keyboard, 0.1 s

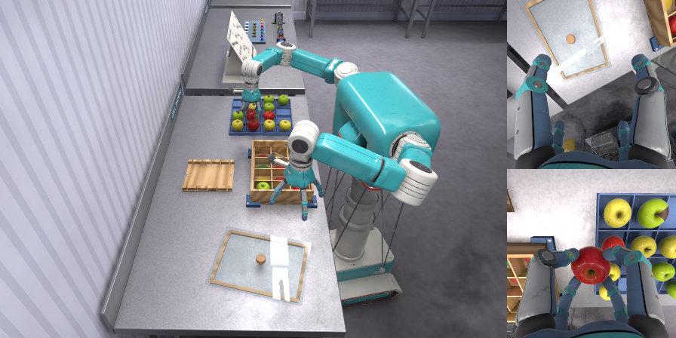R -16 924 1407, -3 100 2, 72 1 70, 48, tips 0 -30 123, 30 0 123, 0 31 123, -31 0 123. L 121 772 734, 0 100 0, -20 0 98, 126, tips 0 73 123, 73 0 123, 0 -73 123, -73 0 123. Base. Camera 1067, 0 67 74, 100 0 0

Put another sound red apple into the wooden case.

R> d7 s23 x15
